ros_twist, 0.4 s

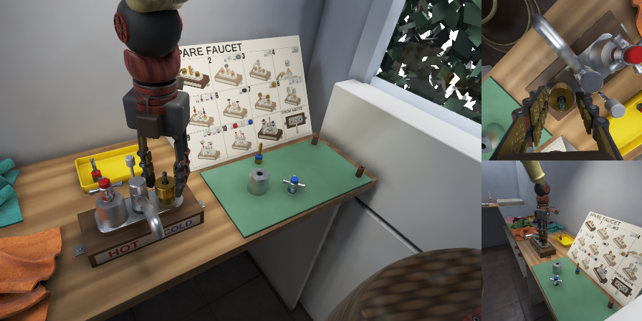R 479 289 967, 0 0 -100, 32 95 0, 46. Camera 57 256 1350, 76 -20 -62, -19 -98 9

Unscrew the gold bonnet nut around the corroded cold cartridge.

twist: {linear: {x: 0.000, y: 0.000, z: 0.002}, angular: {x: 0.02, y: 0.01, z: -2.00}}
gripper: {position: 0.046}
